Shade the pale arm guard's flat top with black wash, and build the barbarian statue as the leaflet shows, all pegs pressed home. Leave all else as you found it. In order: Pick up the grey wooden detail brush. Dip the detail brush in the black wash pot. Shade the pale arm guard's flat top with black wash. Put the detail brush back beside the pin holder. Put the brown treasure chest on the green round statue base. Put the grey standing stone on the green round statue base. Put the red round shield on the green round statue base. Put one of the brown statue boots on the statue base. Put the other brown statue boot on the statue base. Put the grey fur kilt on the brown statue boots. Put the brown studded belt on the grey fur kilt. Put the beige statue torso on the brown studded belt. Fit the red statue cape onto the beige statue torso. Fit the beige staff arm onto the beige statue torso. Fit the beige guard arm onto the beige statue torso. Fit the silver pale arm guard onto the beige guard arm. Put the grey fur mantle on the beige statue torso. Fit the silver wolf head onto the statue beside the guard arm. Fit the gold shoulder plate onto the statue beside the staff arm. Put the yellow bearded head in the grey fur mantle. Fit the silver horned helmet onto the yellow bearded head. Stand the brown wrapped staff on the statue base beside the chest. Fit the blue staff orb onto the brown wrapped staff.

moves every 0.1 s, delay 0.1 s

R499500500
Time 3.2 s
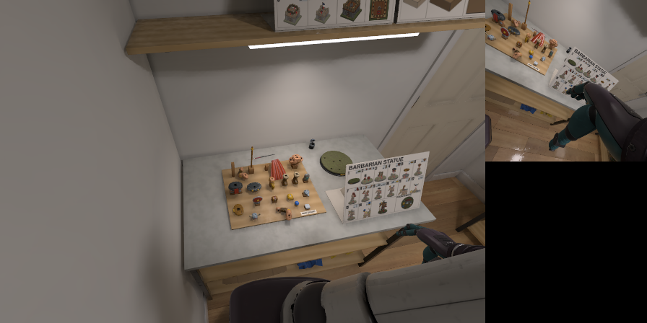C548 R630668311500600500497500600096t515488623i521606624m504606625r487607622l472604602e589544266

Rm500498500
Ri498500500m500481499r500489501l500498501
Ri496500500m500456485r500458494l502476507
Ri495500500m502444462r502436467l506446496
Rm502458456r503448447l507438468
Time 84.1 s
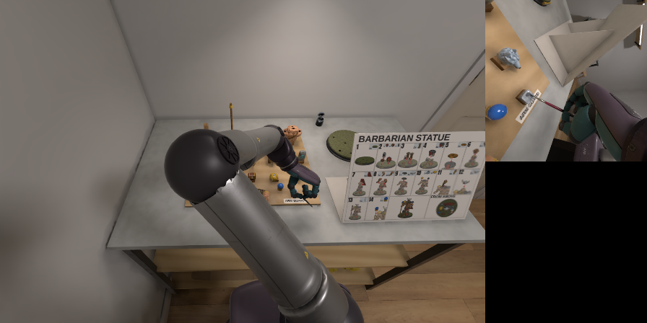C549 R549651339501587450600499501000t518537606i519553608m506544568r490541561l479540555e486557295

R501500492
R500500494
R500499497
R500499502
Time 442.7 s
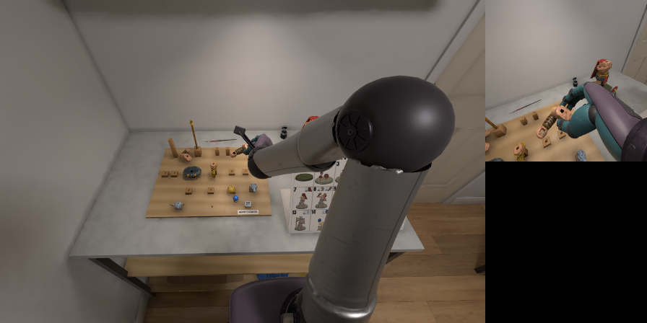C548 R505638396453576544559490580022t515526624i524564625m506561625r490543556l478541551e539537297

R547491547493478493500
R549490544494478492500
R552489541495478492500
R554488538496478492500
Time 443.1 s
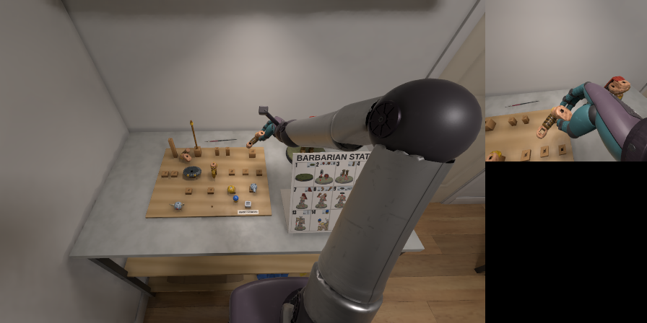C548 R520636410452584525535493593022t515526624i524564625m506561625r490543556l478541551e556542304

R556487534497478492500e552531519
R557487531497477492500e544533519
R557487527497477492500e537534521
R556488525498477492500
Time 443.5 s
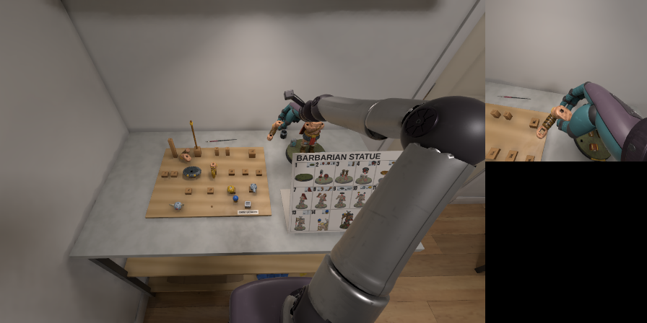C548 R540631423457590507506495600022t515526624i524564625m506561625r490543556l478541551e571553311

R553489523499479492500
R548491520499481492500
R538497515500484493500
R527504510500487494500
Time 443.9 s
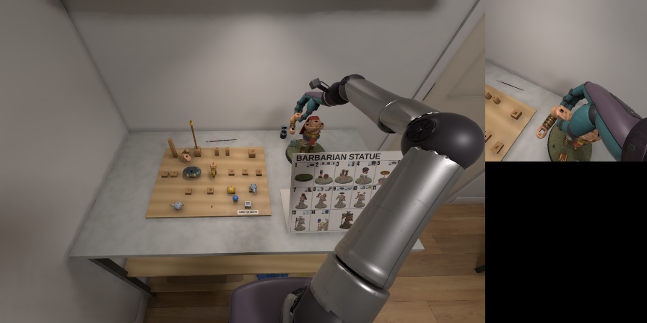C548 R556629430464593497484497599022t515526624i524564625m506561625r490543556l478541551e578565319

R515511505500490496500
R506515502500493497500
R501513500
R499509500
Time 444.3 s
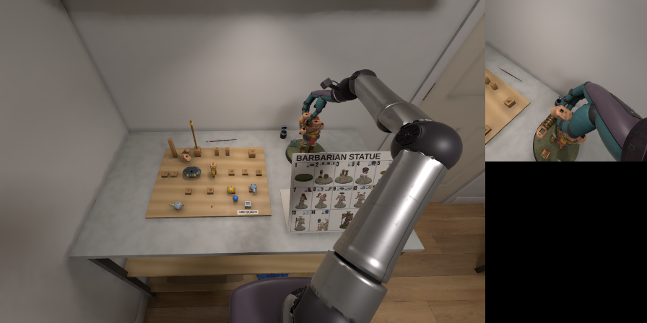C548 R561633432469595493473498596022t515526624i524564625m506561625r490543556l478541551e579571322

R499504499
hold
hold
hold
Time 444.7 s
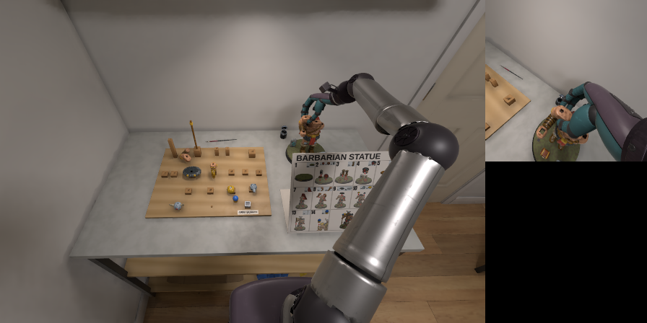C548 R561635432470595493472498596022t515526624i524564625m506561625r490543556l478541551e580571323

R500499499
hold
R500500499
R500502500499499499500
R500504500498499499500
R500506500498499499500
R500506500
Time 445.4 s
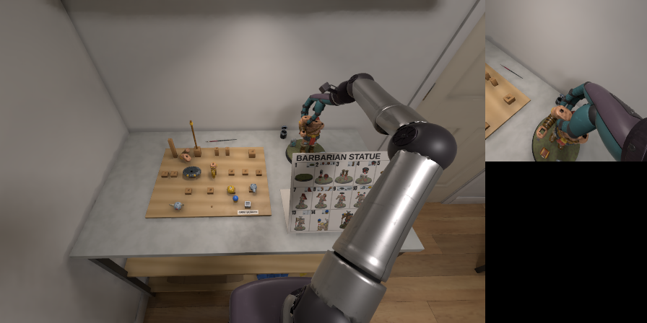C548 R561635432470595492472500596022t515526624i524564625m506561625r490543556l478541551e579572324

R500504499
R500502499t504526492m500490496
R500501499
R500502499
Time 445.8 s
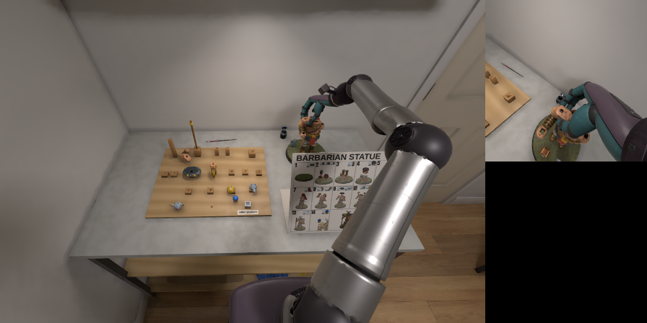C548 R561637432471595491471500596022t516526624i524564625m507561625r490543556l478541551e579573324

R500502499
hold
R500503499
R500504499
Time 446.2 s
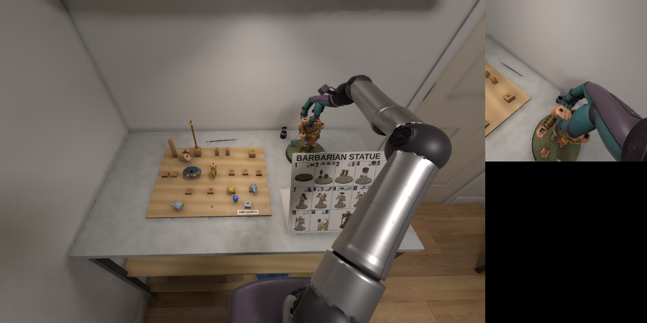C548 R561638432471595491471500596022t517526624i524565626m507561625r490543556l478541551e579573325

R500506499
R500507498t501525491i498486495
R500499499
R501498499
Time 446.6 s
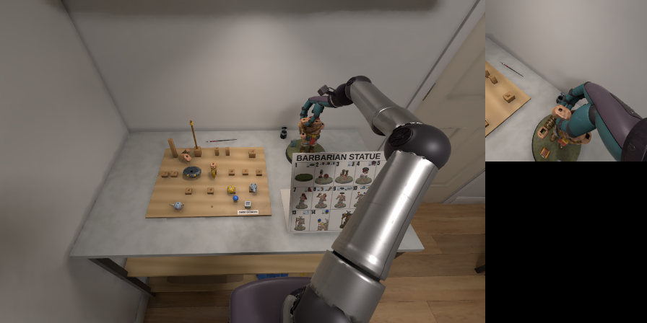C548 R561638432471595491471500596021t518527624i524565626m507561625r490543556l478541551e579573325

hold
hold
hold
hold
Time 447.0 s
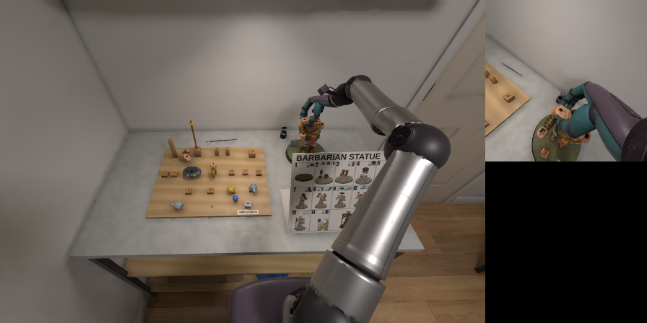C548 R561638432471595491471500596021t517526624i524565625m507561625r490543556l478541551e579573325

R501497498
R501495498t500525492i497486495
R500493498
R500493499
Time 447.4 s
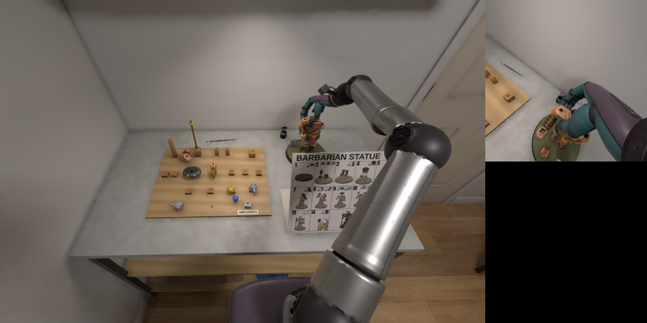C548 R562637432471595491472501596022t515526624i524564625m507562625r490543556l478541551e579573324

hold
hold
hold
hold
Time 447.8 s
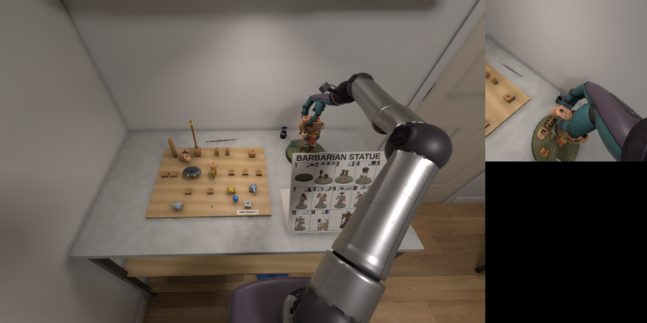C548 R562636432471595491471500596022t514526624i523564625m507562625r490543556l478541551e579572324

hold
R499499499
R498499498t504525492
R497499498
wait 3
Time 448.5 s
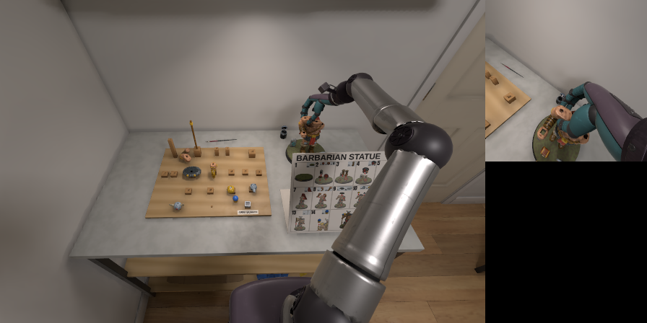C548 R561636432471595491472500596022t515526624i523564625m507562625r490543556l478541551e579572324

hold
R501501499499503502500
R502503500499506504500
R502504500
R501504499
hold
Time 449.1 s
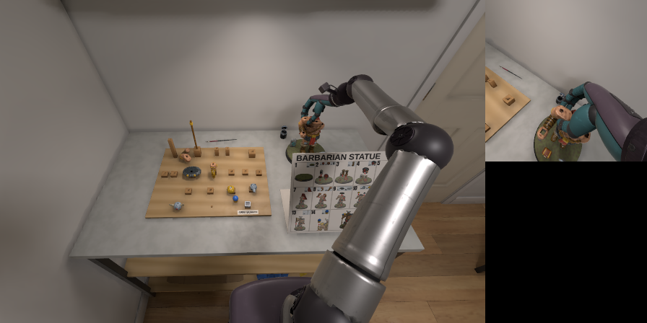C548 R561637432467594491476501597022t515526624i523564625m507562625r490543556l478541551e579572324

R500502499500501500500
R500502499
hold
R500503498
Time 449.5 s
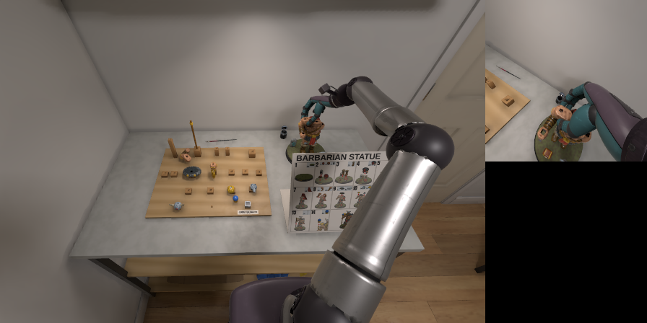C548 R561638432467594492477500597022t515526624i523564625m507562625r490543556l478541551e579572324

R500503498
R500505499
R500507499
R500499499
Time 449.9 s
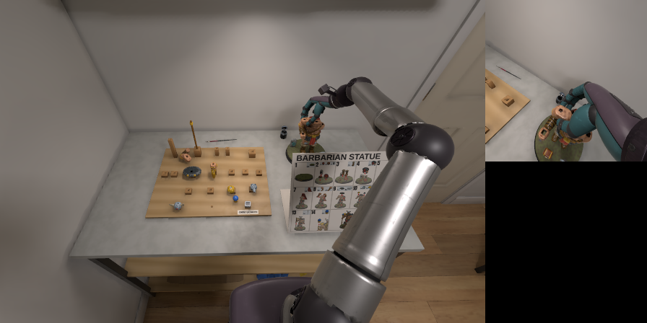C548 R561638433467594492477500597021t516526624i523564625m507561625r490543556l478541551e580573324

hold
hold
hold
hold
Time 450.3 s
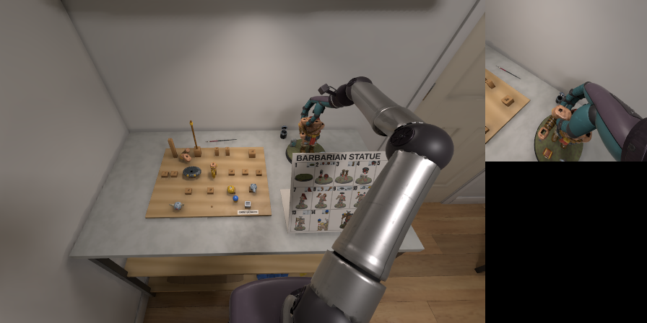C548 R561638432467594492477501597021t516526624i523564625m507561625r490543556l478541551e579572324

hold
R500497499
R500495499
R500493499
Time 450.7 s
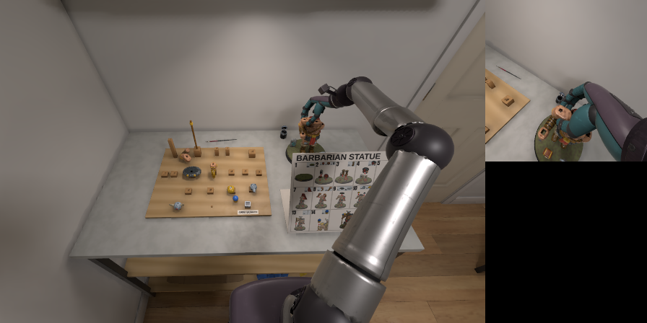C548 R561638432467594492477501597021t516526624i523564625m507561625r490543556l478541551e579572324

hold
R499495498
hold
hold
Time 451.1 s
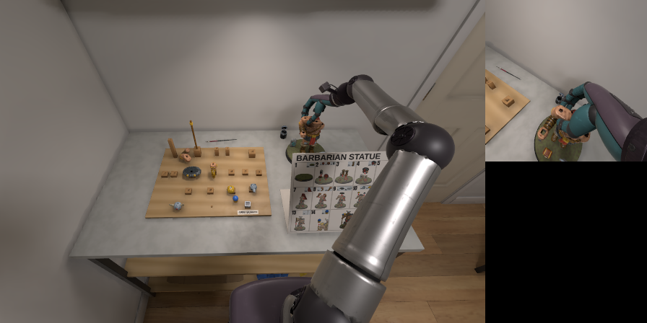C548 R561636432467594492477501597021t516526624i523564625m507562625r490543556l478541551e579572324

R500499499
Rt501525492i499487496
hold
R499497499
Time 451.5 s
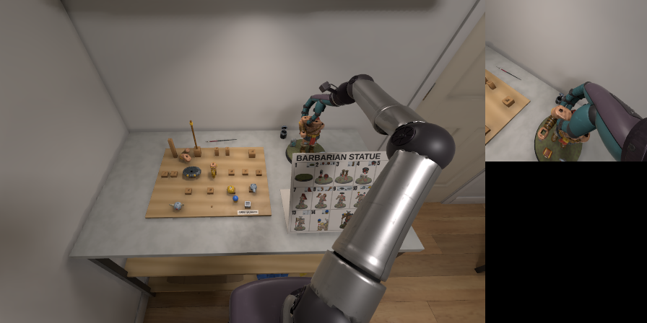C548 R561636432467594492477501597021t515526624i524564625m507562626r490543556l478541551e579572324

R499492500
R499489504
R499490511t504525492i498488496m498488495
R498492516
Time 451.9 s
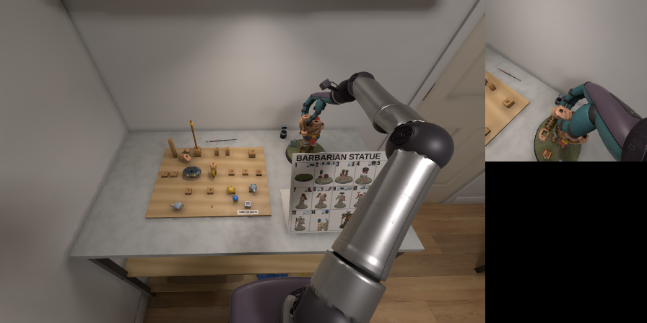C548 R561633434467594492477501597021t514527624i524564625m507562626r490543556l478541551e578572325

R498495517
R498496514
R499498509
R499498505
